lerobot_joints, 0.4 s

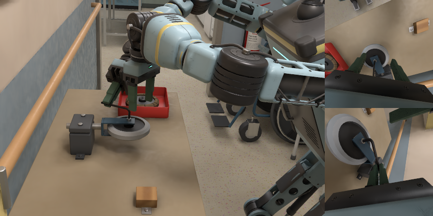R joints 139 13 -141 77 -136 -19 -20, 666 12 135, 38 78 -51, 19 47 86, 5. L joints 125 18 -88 76 96 -96 25, 571 80 169, 1 0 -100, 55 83 1, 70. Torso joints 405. Base. Camera 588 984 580, -8 -90 -43, -100 6 6
{"right_j1.pos": 139.1, "right_j2.pos": 13.0, "right_j3.pos": -140.8, "right_j4.pos": 77.5, "right_j5.pos": -135.7, "right_j6.pos": -18.9, "right_j7.pos": -20.3, "right_grip.pos": 5, "left_j1.pos": 124.5, "left_j2.pos": 17.7, "left_j3.pos": -87.9, "left_j4.pos": 76.1, "left_j5.pos": 95.7, "left_j6.pos": -96.2, "left_j7.pos": 25.3, "left_grip.pos": 64, "t1.pos": 404.7, "forward.pos": 0.0, "left.pos": 0.0, "turn_left.pos": 0.0}

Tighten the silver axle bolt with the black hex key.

{"right_j1.pos": 139.4, "right_j2.pos": 12.8, "right_j3.pos": -141.1, "right_j4.pos": 77.8, "right_j5.pos": -135.6, "right_j6.pos": -18.6, "right_j7.pos": -20.1, "right_grip.pos": 15, "left_j1.pos": 124.5, "left_j2.pos": 17.7, "left_j3.pos": -87.9, "left_j4.pos": 76.1, "left_j5.pos": 95.7, "left_j6.pos": -96.2, "left_j7.pos": 25.3, "left_grip.pos": 64, "t1.pos": 404.6, "forward.pos": 0.0, "left.pos": 0.0, "turn_left.pos": 0.0}
